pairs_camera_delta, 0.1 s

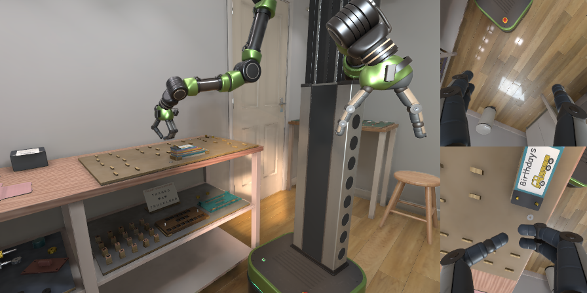R -251 -33 997, -6 96 26, 88 17 -45, 14, tips 0 -16 129, 12 15 131, -12 15 131. L 347 -37 490, 2 98 22, 92 6 -38, 126, tips 0 75 145, 12 -74 147, -12 -74 147. Base. Camera 295, -3 -97 -22

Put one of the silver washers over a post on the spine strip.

R: position x=+0 y=+0 z=+0 rotation rx=+0.0 ry=+0.0 rz=-0.1 grip=+1 thumb thumb_x=+0 thumb_y=+1 thumb_z=+0 index index_x=+0 index_y=+0 index_z=+0 middle middle_x=+0 middle_y=+0 middle_z=+0 | L: position x=-1 y=+0 z=+0 rotation rx=+0.0 ry=+0.0 rz=-0.1 | base forward=-30 left=-24 turn_left=+4.0
